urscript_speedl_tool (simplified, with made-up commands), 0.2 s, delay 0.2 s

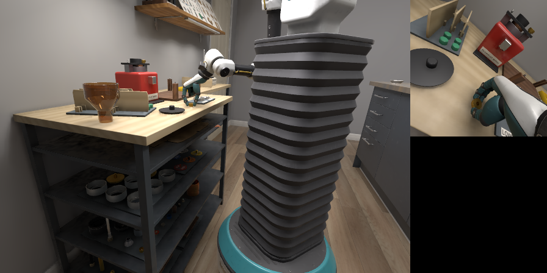R -62 168 985, 0 100 1, -93 0 37, 17, tips 15 30 124, 23 62 125, 6 63 125, -10 43 56, -22 42 51. Base. Camera 1025, 1 32 95, 100 -2 0

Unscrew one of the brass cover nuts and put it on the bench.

speedl(in_tool([0.001, 0.000, -0.002, 0.00, 0.00, 0.00]), a=5)
rq_move(186)
set_thumb([0.001, -0.020, 0.001])
set_index([0.000, 0.018, 0.002])
set_middle([-0.001, 0.019, 0.001])
set_ring([0.000, 0.000, 0.000])
set_little([0.000, 0.000, 0.000])
set_base([0.000, 0.000, 0.00])
